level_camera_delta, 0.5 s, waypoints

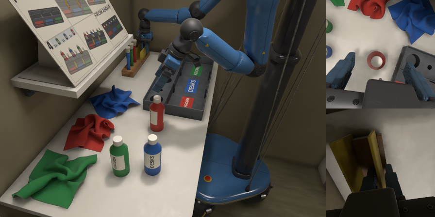R -97 653 1429, 0 100 0, 97 0 -25, 20. L -5 470 769, -47 88 4, 8 0 100, 94. Base. Camera 704, 2 62 79, 100 -3 0

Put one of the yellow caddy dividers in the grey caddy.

R500500500500500500481 L500500500 B500500500
